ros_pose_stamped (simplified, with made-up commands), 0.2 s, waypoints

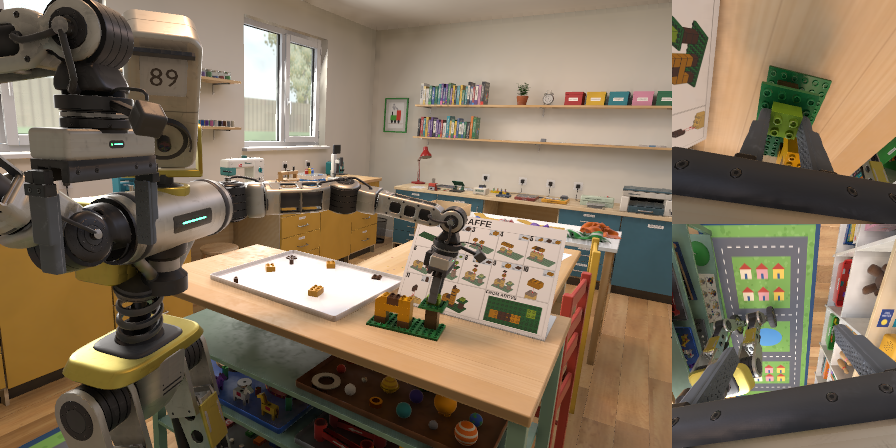R 279 -373 382, 0 0 -100, 0 -100 0, 110. L 545 406 93, -14 2 -99, -11 -99 0, 31. Base. Camera 657 -727 514, -32 92 -21, 94 33 4
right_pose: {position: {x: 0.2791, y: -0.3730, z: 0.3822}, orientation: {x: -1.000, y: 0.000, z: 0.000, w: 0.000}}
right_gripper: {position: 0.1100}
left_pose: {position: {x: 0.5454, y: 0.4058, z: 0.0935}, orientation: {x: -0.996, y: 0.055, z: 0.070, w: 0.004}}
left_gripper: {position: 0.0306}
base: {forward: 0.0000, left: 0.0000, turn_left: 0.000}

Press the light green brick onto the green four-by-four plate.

right_pose: {position: {x: 0.2791, y: -0.3729, z: 0.3822}, orientation: {x: -1.000, y: 0.000, z: 0.000, w: 0.000}}
left_pose: {position: {x: 0.5454, y: 0.4058, z: 0.0865}, orientation: {x: -0.996, y: 0.054, z: 0.070, w: 0.004}}
left_gripper: {position: 0.0000}
